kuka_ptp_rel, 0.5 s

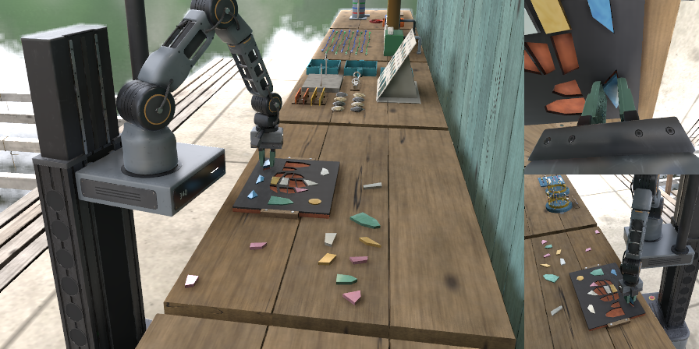R joints -65 40 114 0 26 141, 236 370 859, 0 0 -100, -97 -25 0, 20. Torso joints 554. Base. Camera 884 -1187 1506, -36 85 -38, 92 39 -2

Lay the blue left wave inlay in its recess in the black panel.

PTP_REL {A1 -0.05, A2 1.52, A3 -0.55, A4 -0.02, A5 -0.96, A6 -0.38}
GRIP(13.0)
